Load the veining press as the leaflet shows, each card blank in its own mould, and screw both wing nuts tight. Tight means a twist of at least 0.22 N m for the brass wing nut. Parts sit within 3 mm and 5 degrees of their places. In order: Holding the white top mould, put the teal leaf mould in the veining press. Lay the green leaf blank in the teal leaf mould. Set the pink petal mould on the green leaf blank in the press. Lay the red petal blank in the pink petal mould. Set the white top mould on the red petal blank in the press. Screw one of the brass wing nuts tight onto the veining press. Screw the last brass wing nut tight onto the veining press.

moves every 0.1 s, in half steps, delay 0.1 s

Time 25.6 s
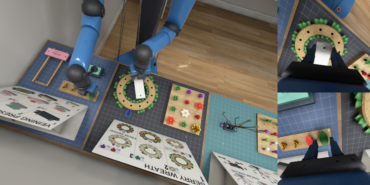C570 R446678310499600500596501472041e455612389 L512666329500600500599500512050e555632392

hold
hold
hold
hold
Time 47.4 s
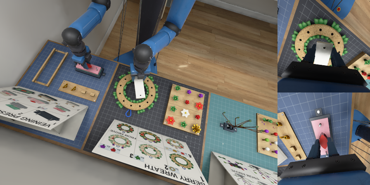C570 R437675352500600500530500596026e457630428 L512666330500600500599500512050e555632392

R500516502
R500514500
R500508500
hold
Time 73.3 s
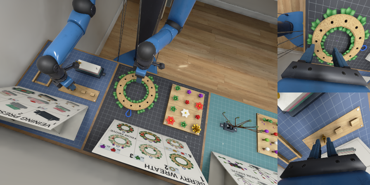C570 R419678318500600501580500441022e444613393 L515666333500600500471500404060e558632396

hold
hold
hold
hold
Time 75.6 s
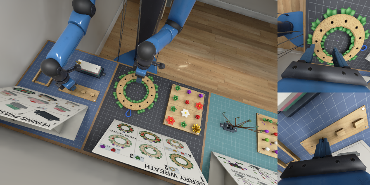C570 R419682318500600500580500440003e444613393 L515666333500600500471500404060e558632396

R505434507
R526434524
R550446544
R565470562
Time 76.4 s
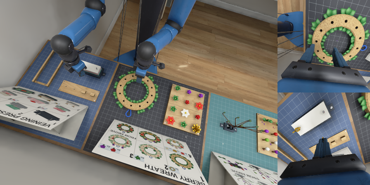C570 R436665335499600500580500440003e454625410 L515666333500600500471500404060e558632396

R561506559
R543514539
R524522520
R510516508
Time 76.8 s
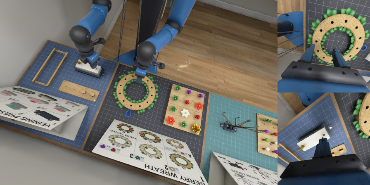C570 R449666347500600500580500440003e459629423 L515666333500600500471500404060e558632396

hold
hold
hold
hold
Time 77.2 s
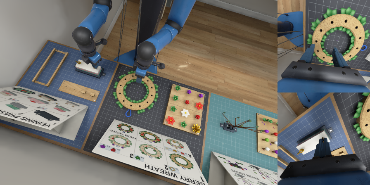C570 R450668348500600500580500440003e459630425 L515666333500600500471500404060e558632396

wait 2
R500502500
R500504500500504500500
R500504500500516500500
R500506500500528500500
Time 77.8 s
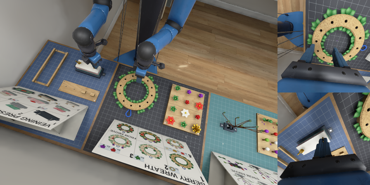C570 R450669348500600500579500438003e459630425 L515666333500600500471500404060e558632396

R500506500500536500500
R500506500500538500500
R500504500500536500500
R500504500500532500500
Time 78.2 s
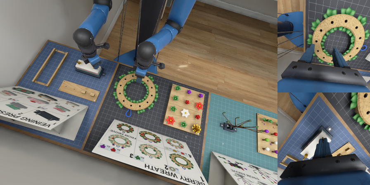C570 R450670348500600500559500419003e459630425 L515666333500600500471500404060e558632396

R500504500500520500500
R500504500
R500504502
R500506502
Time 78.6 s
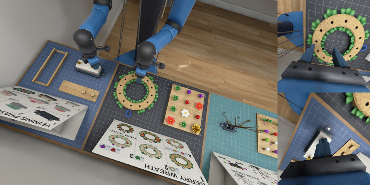C570 R450671348500600500549500413003e459630425 L515666333500600500471500404060e558632396

hold
hold
R500504502500500500500
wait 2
R500504502500538500500
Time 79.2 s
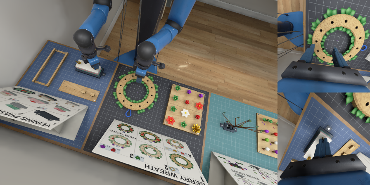C570 R450671348500600500549500413003e459630425 L515666333500600500471500404060e558632396

R498504502500578500500
R498504502500592500500
R500504502500592500500
R500504502502592500500
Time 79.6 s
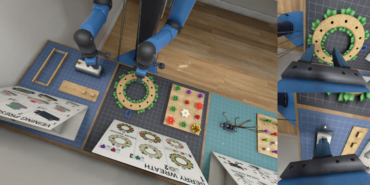C570 R450671348500600499497499400003e459630425 L515666333500600500471500404060e558632396

R500504502502586500535
R500502500500554500500
R497498505500518500500
R486498523500490500500
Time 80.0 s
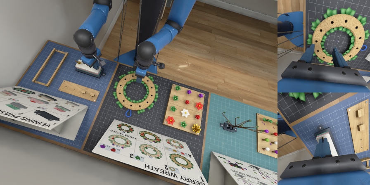C570 R450672348500600499450500414003e459630425 L515666333500600500471500404060e558632396

R475498545500474500500
R483500545500468500500
R500500536500466500500
R522500525502466500500
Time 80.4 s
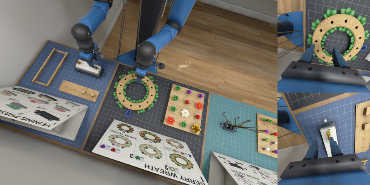C570 R447671355500600499467499406039e460631431 L515666333500600500471500404060e558632396

R539502512502466500500
R544500495500466500500
R542500483500466500500
R522500472500466500500
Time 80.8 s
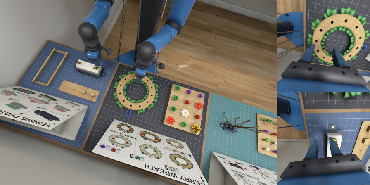C570 R454672357500600500492500400038e461632434 L515666333500600500471500404060e558632396

R497500468500468500500
R472500468500468498500
R453498472500466498500
R442498484498466500500
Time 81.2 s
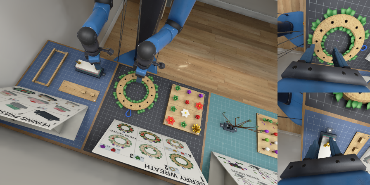C570 R453672351501600500517500402038e460631429 L515666333500600500471500404060e558632396

R443500498498468502500
R460502515498468502500
R480500526498468502500
R502500534500468502500
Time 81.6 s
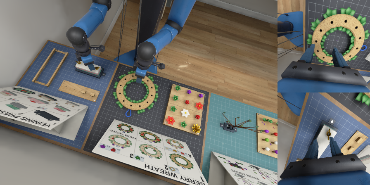C570 R443672351500600499542499409039e458630427 L515666333500600500471500404060e558632396

R523500537502466500500
R537500528502466500500
R543500515502466500500
R531500491500466500500
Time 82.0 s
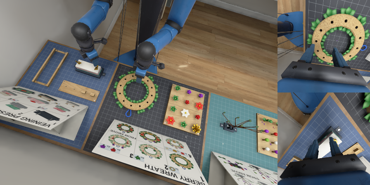C570 R447672357500600500563500422038e460632433 L515666333500600500471500404060e558632396

R517500471500466500500
R500500455500466498500
R483500446500468498500
R465498451498468500500
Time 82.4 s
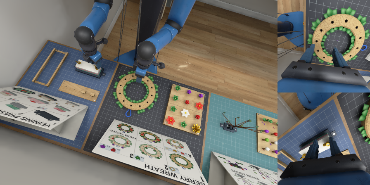C570 R450672351501600501581500441038e460631429 L515666333500600500471500404060e558632396

R457498463498468500500
R461500486500468500500
R469500509500468500500
R483500531498468500500
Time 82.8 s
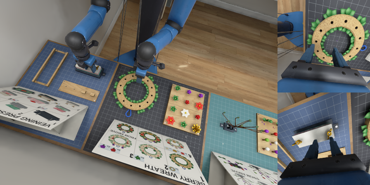C570 R443672345501600500592499460039e457629421 L515666333500600500471500404060e558632396

R497500543498466500500
R512500545500466502500
R523500537502466502500
R530500511502466500500
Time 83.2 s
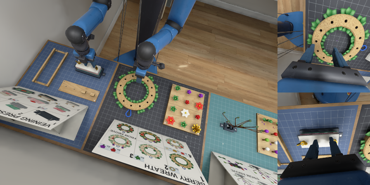C570 R442672353500600499599500487038e458631428 L515666333500600500471500404060e558632396

R532500486500468500500
R528500465500466500500
R521500448500466498500
R508498440500468498500
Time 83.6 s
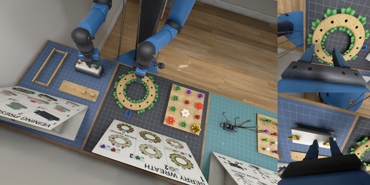C570 R448672349500600500599500513038e459630428 L515666333500600500471500404060e558632396

R493498446500468500500
R480500467500466500500
R470500491500466500500
R466500514498468500500
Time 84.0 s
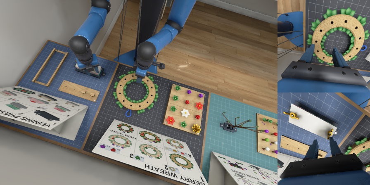C570 R446672340501600500593499538039e458628418 L515666333500600500471500404060e558632396

R469500532498468500500
R480500540500468500500
R497500539500468500500
R519500525500466500500
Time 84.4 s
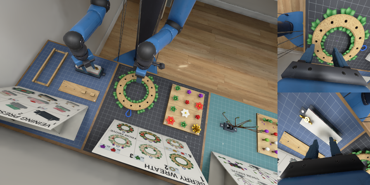C570 R441672346501600500581500559038e457629422 L515666333500600500471500404060e558632396

R534502510500466502500
R547502492502466502500
R549500479502470500500
R532498488500482498500
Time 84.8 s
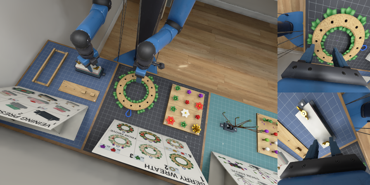C570 R448673347500600500563500578038e459630425 L515666333500600500471500404060e558632396

R510498508
R500500514
hold
hold
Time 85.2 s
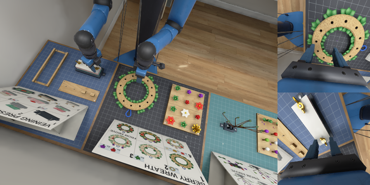C570 R451673348500600500559500581038e460630425 L515666333500600500471500404060e558632396

R500500500500498500462
hold
R500500500500500500500
hold
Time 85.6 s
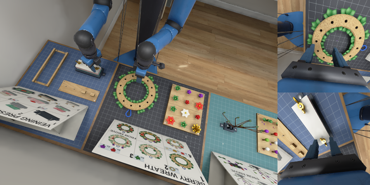C570 R450673348500600500558500581033e459630425 L515666333500600500471500404060e558632396

hold
R500498500
hold
hold
R500500500500546500500
